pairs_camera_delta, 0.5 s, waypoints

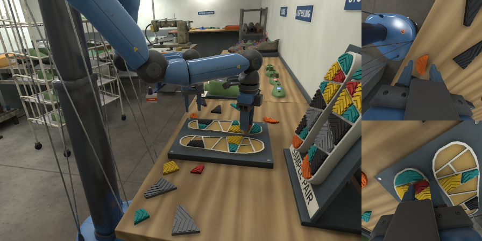R 237 12 861, 5 91 41, -53 37 -76, 40. L 56 -56 1084, 5 91 41, 99 -10 8, 45. Base. Camera 432, -5 -91 -41

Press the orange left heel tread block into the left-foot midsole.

R: position x=+1 y=+1 z=+8 rotation rx=+0.1 ry=+0.0 rz=-0.2 grip=-6 | L: position x=-1 y=+11 z=+10 rotation rx=+0.2 ry=-1.1 rz=-0.5 | base forward=+0 left=+0 turn_left=+0.0
